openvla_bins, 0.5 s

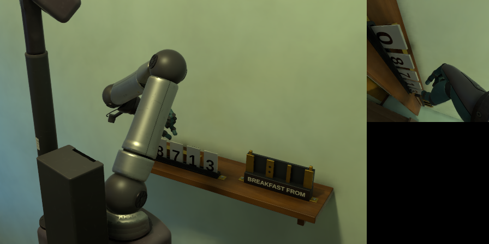R -41 40 1799, 64 77 -6, 51 -36 78, 9, tips 15 30 124, 15 64 125, 6 43 74, -10 40 66, -21 39 59. Camera 935, 0 -90 -43

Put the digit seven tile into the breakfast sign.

136 138 149 128 128 128 24 128 128 128 128 128 128 128 128 128 128 128 128 128 128 128
